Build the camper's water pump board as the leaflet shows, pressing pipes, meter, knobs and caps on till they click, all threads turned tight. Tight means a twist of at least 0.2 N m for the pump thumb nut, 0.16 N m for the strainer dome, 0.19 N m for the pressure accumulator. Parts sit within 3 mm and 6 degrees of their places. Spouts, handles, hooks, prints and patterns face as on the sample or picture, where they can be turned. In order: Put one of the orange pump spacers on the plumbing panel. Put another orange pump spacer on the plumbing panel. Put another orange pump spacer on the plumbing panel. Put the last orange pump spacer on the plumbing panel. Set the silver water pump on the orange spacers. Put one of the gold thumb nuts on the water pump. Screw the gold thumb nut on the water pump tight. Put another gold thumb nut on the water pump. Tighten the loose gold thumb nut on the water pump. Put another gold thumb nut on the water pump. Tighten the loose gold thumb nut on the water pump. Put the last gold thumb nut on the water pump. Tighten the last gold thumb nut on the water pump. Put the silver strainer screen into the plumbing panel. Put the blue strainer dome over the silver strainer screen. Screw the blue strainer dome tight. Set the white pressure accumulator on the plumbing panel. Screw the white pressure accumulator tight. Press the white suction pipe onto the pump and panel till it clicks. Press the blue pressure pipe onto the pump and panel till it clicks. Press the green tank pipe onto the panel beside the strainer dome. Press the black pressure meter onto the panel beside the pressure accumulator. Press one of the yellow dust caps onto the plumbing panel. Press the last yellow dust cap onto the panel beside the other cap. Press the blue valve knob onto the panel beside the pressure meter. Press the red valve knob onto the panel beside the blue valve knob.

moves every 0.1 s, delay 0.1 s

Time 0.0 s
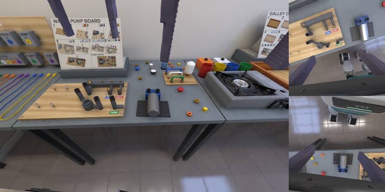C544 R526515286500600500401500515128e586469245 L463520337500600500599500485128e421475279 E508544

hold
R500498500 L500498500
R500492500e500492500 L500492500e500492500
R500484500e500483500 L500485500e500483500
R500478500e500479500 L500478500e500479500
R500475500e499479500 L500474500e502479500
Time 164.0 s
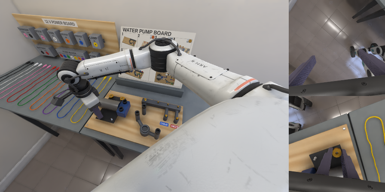C549 R442617321500600500435500576025e516541330 L376563227500600500583500556128e385527159 E466549

R500503500500557500500
R500503500500557500500
R500503500500557500500
R500503500500557500500
R500503500500557500500
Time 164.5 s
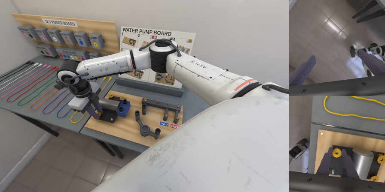C549 R442618321500600500536500593025e516541330 L376563227500600500583500556128e386527159 E466549

R500503500500557500500
R500503500500557500500e499498500
R500503500500557500500
R500503500500557500500
R500503500500557500500
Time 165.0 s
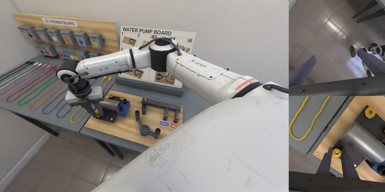C549 R442617321500600500599500513025e516540330 L376563227500600500583500556128e385527159 E466549

R500503500500557500500
R500503500500557500500
R500503500500555500500
R500503500500545500500
R500503500500532500510
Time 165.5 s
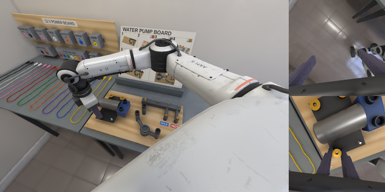C549 R442617321500600500561500421025e516541330 L376563227500600500583500556128e385527159 E466549

R500503500500517500509
R500503500500506500500
hold
hold
hold
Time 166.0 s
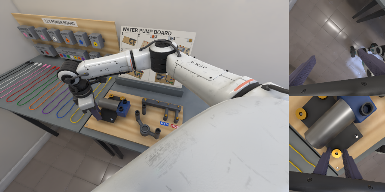C549 R442618321500600500543500409034e516542330 L376563227500600500583500556128e386527159 E466549

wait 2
R500500500500475500500
R500500500500450500500
R500499500500443500500
R500499500500442500500
R500500500500441500500
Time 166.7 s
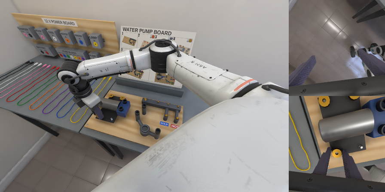C549 R442618321500600500586500449034e516541330 L376563227500600500583500556128e386527159 E466549

R500500500500441500500
R500500501500442500500
R500500500500442500500
R500500500500442500500
R500500500500441500500
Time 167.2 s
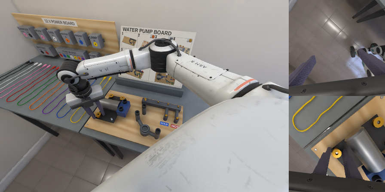C549 R442618321500600500583500555034e516541330 L376563227500600500583500556128e386527159 E466549

R500500500500441500500
R500500500499442500500
R500500500499442500500
R500500500500441500500
R501500500500441500500
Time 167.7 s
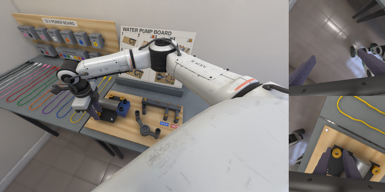C549 R442617321500600500486500599034e516541330 L376563227500600500583500556128e386527159 E466549

R500500500500442500500
R500500500500442500500
R500499500500442500500
R500499500500442500500
R500500500500441500500
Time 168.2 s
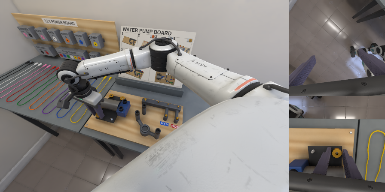C549 R442617321500600500405500530034e516540330 L376563227500600500583500556128e386527159 E466549

R500500500500441500500
R500500500500446500466
R500500500500467500500
R500500500500488499500
hold
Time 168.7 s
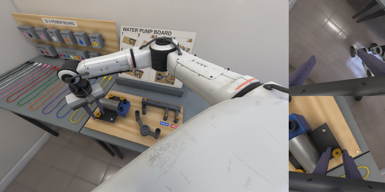C549 R442617321500600500421500439034e516540331 L376563227500600500583500556128e386527159 E466549

hold
hold
R500500500500505500500
R500500500500526500500
R500500500500547500500
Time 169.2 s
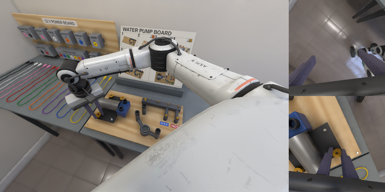C549 R442617321500600500420500440024e516540330 L376563227500600500583500556128e386527159 E466549

R500500500500556500500
R500500500500558500500
R500500500500559500500
R500500500500559500500
R500500500500558500500
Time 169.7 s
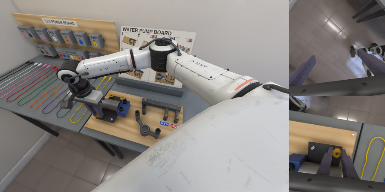C549 R442617321500600500407500537024e516541330 L376563227500600500583500556128e386527159 E466549

R500500500500558500500e499497500
R500500500500559500500
R500500500500559500500
R500500500500559500500
R500500500500559500500
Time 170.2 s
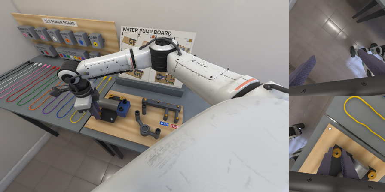C549 R442617321500600500493500600024e516540331 L376563227500600500583500556128e386527159 E466549

R500500500500558500500
R500500500500558500500
R500500500500559500500
R500500500500559500500
R500500500500558500500
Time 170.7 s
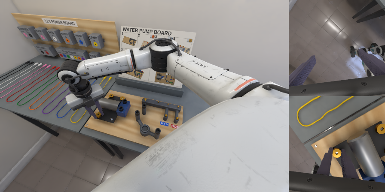C549 R442617321500600500587500549024e516541330 L376563227500600500583500556128e386527159 E466549

R500500500500558500500
R500500500500559500500
R500500500499559500500
R500500500499559500500
R500500500500554500510
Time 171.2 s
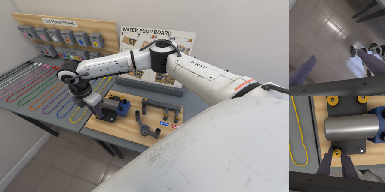C549 R442617321500600500582500443024e516542330 L376563227500600500583500556128e386527159 E466549

R500500500500533500500
R500500500500512500500
hold
hold
hold
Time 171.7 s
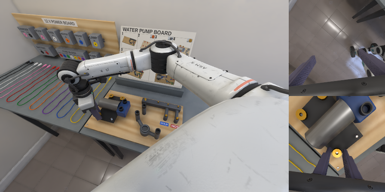C549 R442617321500600500541500409034e516542330 L376563227500600500583500556128e386527159 E466549

R500500500500475500500
R500500500500450500500
R500500500500442500500
R500500500500441500500
R500500500500441500500
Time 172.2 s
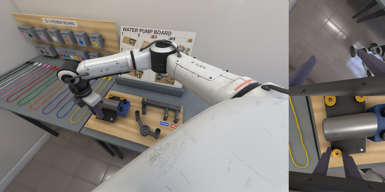C549 R442618321500600500591500459034e516542330 L376563227500600500583500556128e386527159 E466549

R500500500500442500500
R500500500500442500500
R500500500500441500500
R500500500500441500500
R500500500500442500500
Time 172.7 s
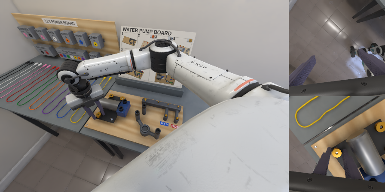C549 R442618321500600500576500564034e516542330 L376563227500600500583500556128e386527159 E466549

R500500500500442501500
R500500500500441501500
R500500501500441500500
R500500500500442499500
R500500500500442500500
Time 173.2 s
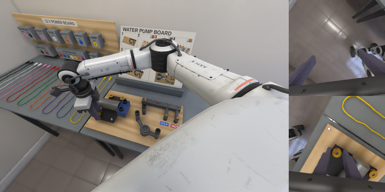C549 R442618321500600500475500597034e516541330 L376563227500600500583500556128e386527159 E466549

R500500500500441500500
R500500500500441500500
R500500500500442500500
R500500500500442500500
R500500500500441500500
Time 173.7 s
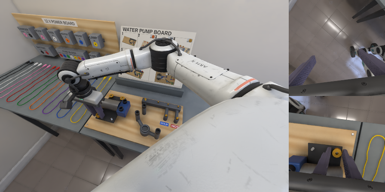C549 R442618321500600500402500519034e516541331 L376563227500600500583500556128e386527159 E466549

R500500500500441500500
R500500500500446499466
R500500500500467499500
R500500500500488500500
hold
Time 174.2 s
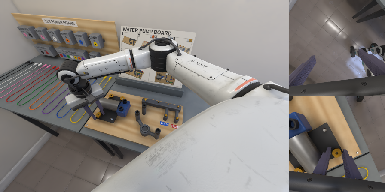C549 R442618321500600500422500438034e516540330 L376563227500600500583500556128e386527159 E466549

R500500500
hold
R500500500500505500500
R500500500500526500500
R500500500500547500500
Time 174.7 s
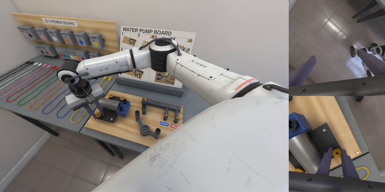C549 R442618321500600500417500444025e516540330 L376563227500600500583500556128e386527159 E466549

R500500500500556500500
R500500500500558500500e500498500
R500500500500559500500
R500500500500559500500
R500500500500558500500
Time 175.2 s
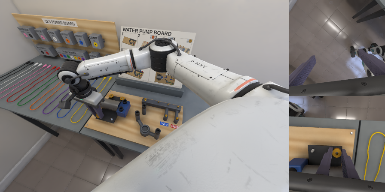C549 R442618321500600500412500547025e516541330 L376563227500600500583500556128e386527159 E466549

R500500500500558500500
R500500500500559500500
R500500500500559500500
R500500500500558500500
R500500500500558500500
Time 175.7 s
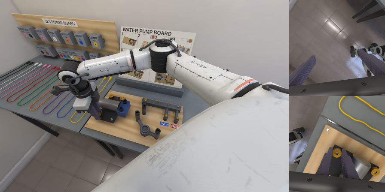C549 R442618321500600500504500600025e516541330 L376563227500600500583500556128e386527159 E466549

R500500500500558500500
R500500500500559500500e499498500
R500500500500559500500
R500500500500558500500
R500500500500558500500
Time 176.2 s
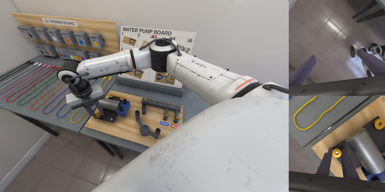C549 R442618321500600500592500540025e516541330 L376563227500600500583500556128e386527159 E466549

R500500500500559500500
R500500500500559500500
R500500500500558500500
R500500500500558500500
R500500500500555500510
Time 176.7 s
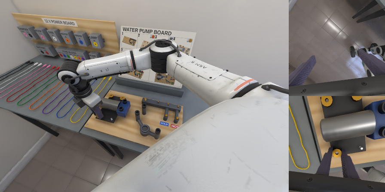C549 R442618321500600500576500435025e516542330 L376563227500600500583500556128e386527159 E466549

R500500500500534500508
R500500500500511500500
hold
R500500500500500500500
hold
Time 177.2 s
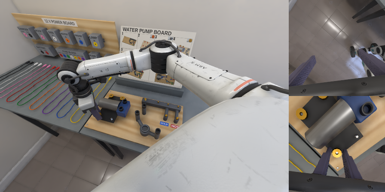C549 R442618321500600500542500409033e516542330 L376563227500600500583500556128e386527159 E466549

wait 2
R500500500500475500500
R500500500500450500500
R500500500500442500500
R500500500500442500500
R500500500500442500500
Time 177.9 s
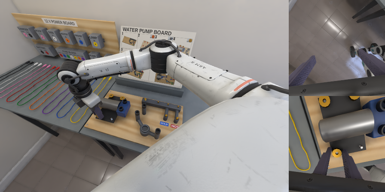C549 R442618321500600500586500449033e516542330 L376563227500600500583500556128e386527159 E466549

R500500500500441500500
R500500500500441500500
R500500500500441500500
R500500500500442500500
R500500500500442500500
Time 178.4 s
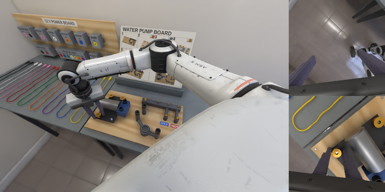C549 R442618321500600500583500556033e516541330 L376563227500600500583500556128e386527159 E466549

R500500500500441500500
R500500500500441500500
R500500500499442500500
R500500500499442500500
R500500500500442500500
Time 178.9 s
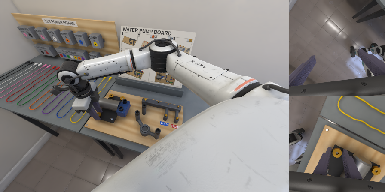C549 R442618321500600500485500599033e516541330 L376563227500600500583500556128e386527159 E466549

R500500500500441500500
R500500500500441500500
R500500500500442500500
R500500500500442500500
R500500500500441500500
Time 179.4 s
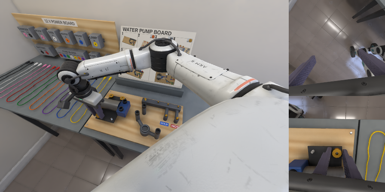C549 R442618321500600500404500530033e516541330 L376563227500600500583500556128e386527159 E466549

R500500500500441500500
R500500500500446500467
R500500500500467500500
R500500500500489500500
hold
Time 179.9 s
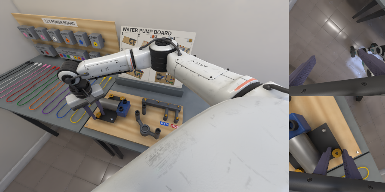C549 R442618321500600500421500439033e516540330 L376563227500600500583500556128e386527159 E466549

R500500500500500500500
hold
R500500500500504500500
R500500500500525500500
R500500500500547500500
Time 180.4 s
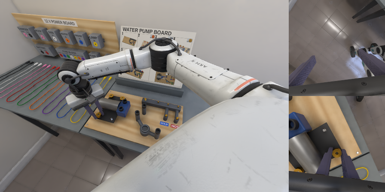C549 R442618321500600500417500444026e516540330 L376563227500600500583500556128e386527159 E466549

R500500500500557500500
R500500500500558500500e500497500
R500500500500558500500
R500500500500559500500
R500500500500559500500
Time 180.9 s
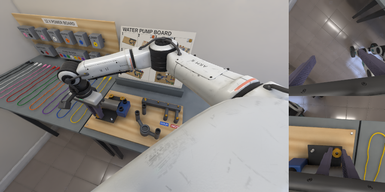C549 R442618321500600500411500546026e516540330 L376563227500600500583500556128e386527159 E466549

R500500500500559500500
R500500500500558500500
R500500500500558500500
R500500500500559500500
R500500500500559500500
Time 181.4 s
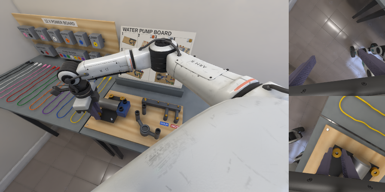C549 R442618321500600500504500600026e516541330 L376563227500600500583500556128e386527159 E466549

R500500500500559500500
R500500500500558500500
R500500500500558500500
R500500500500559500500
R500500500500559500500
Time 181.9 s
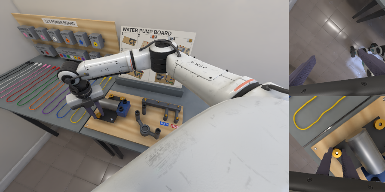C549 R442618321500600500592500540026e516542330 L376563227500600500583500556128e386527159 E466549

R500500500500559500500
R500500500500558500500e499498500
R500500500500558500500
R500500500500559500500
R500500500500555500510
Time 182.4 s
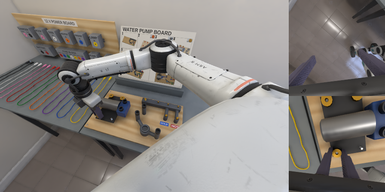C549 R442618321500600500575500434026e516541330 L376563227500600500583500556128e386527159 E466549

R500500500500534500508
hold
hold
hold
hold
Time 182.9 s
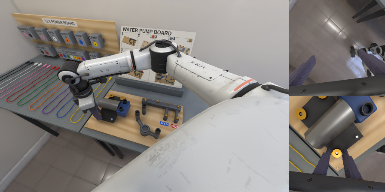C549 R442618321500600500543500410034e516542330 L376563227500600500583500556128e386527159 E466549

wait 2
R500500500500477500500
R500500500500453500500
R500500500500445500500
R500500500500444500500
R500500500500444500500
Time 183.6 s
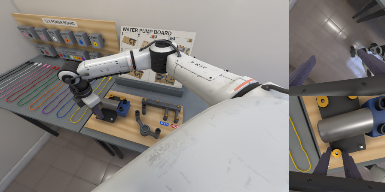C549 R442618321500600500585500447034e516542330 L376563227500600500583500556128e386527159 E466549

R500500500500445500500
R500500500500445501500
R500500500500444501500
R500500500500444500500
R500500500500444500500
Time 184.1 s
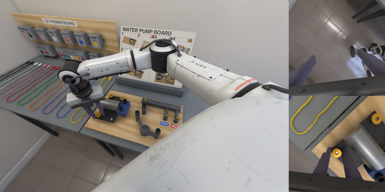C549 R442618321500600500587500549034e516541330 L376563227500600500583500556128e386527159 E466549

R500500500500445500500
R500500500500445500500
R500500500500444500500
R500500500500444500500
R500500500500445500500
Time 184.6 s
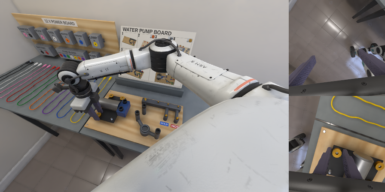C549 R442618321500600500499500600034e516541330 L376563227500600500583500556128e386527159 E466549

R500500500500445500500
R500500500500444500500
R500500500500444500500
R500500500500445500500
R500500500500445500500
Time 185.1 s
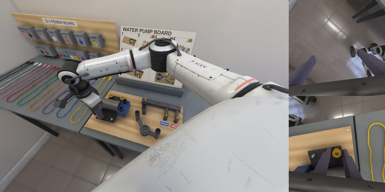C549 R442618321500600500412500547034e516541330 L376563227500600500583500556128e386527159 E466549

R500500500500444500500
R500500500500444500500
R500500500500444500500
R500500500500448500466
R500500500500468500500
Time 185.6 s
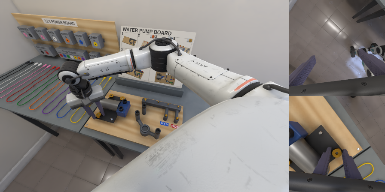C549 R442618321500600500416500446034e516541330 L376563227500600500583500556128e386527159 E466549

hold
hold
hold
hold
R500500500500504500500
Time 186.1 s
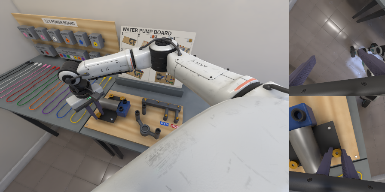C549 R442618321500600500435500424025e516540330 L376563227500600500583500556128e386527159 E466549

R500500500500524500500
R500500500500546500500
R500500500500555500500
R500500500500557500500
R500500500500557500500e500497500
